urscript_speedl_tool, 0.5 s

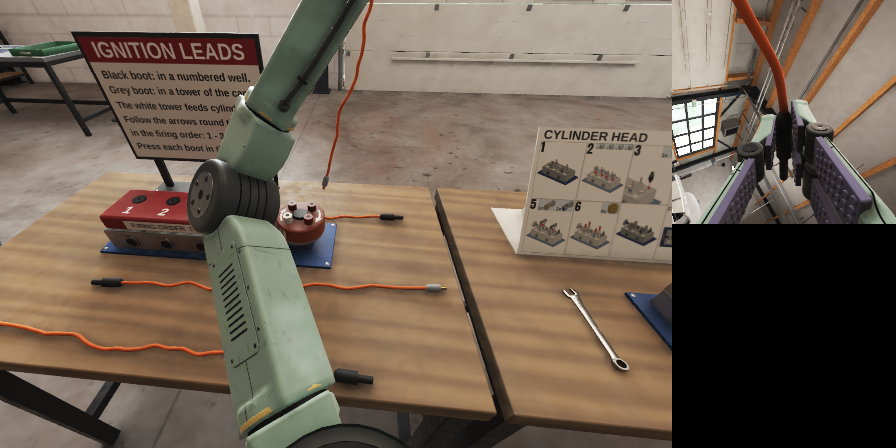R 186 -219 543, 51 -60 61, -39 -80 -46, 11. Base. Camera 502, 0 65 76, 100 0 0

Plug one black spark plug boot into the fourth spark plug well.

speedl(in_tool([0.000, 0.000, 0.000, 0.00, 0.00, 0.00]), a=5)
rq_move(254)
set_base([0.000, 0.000, 0.000])
